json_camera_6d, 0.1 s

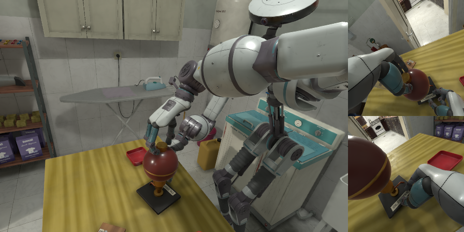R -42 258 818, -1 92 -38, -97 8 22, 13, tips 22 35 154, 23 81 154, 9 54 93. L -43 96 669, -7 89 45, 69 -28 67, 46, tips 21 -25 153, 30 -91 155, 6 -91 154. Camera 639, 9 -89 -45
{"right": {"position": [-0.042, 0.258, 0.818], "rotation": [-0.235, -0.375, -0.897, -0.972, 0.084, 0.220], "gripper": 0.013, "thumb": [0.022, 0.035, 0.154], "index": [0.023, 0.081, 0.154], "middle": [0.009, 0.054, 0.093]}, "left": {"position": [-0.043, 0.096, 0.669], "rotation": [-0.720, -0.354, 0.597, 0.691, -0.279, 0.667], "gripper": 0.046, "thumb": [0.021, -0.025, 0.153], "index": [0.030, -0.091, 0.155], "middle": [0.006, -0.091, 0.154]}}

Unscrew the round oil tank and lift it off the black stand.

{"right": {"position": [-0.044, 0.279, 0.828], "rotation": [-0.269, -0.340, -0.901, -0.963, 0.111, 0.246], "gripper": 0.028, "thumb": [0.022, 0.034, 0.154], "index": [0.012, 0.111, 0.154], "middle": [0.009, 0.054, 0.093]}, "left": {"position": [-0.045, 0.097, 0.669], "rotation": [-0.336, -0.453, 0.826, 0.939, -0.093, 0.331], "gripper": 0.046, "thumb": [0.021, -0.025, 0.153], "index": [0.030, -0.091, 0.155], "middle": [0.006, -0.091, 0.154]}}
